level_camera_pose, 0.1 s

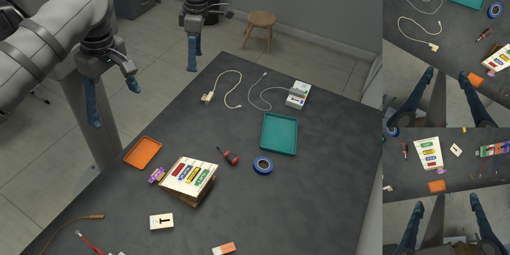R -177 481 475, 0 100 0, -55 0 -84, 124. L 16 541 737, 0 100 0, -18 0 -98, 70. Camera 792, 1 77 64, 100 -1 0
R456620369500600500445500416124 L504635434500600500482500402070

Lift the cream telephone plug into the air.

L508646440500600500522500402070
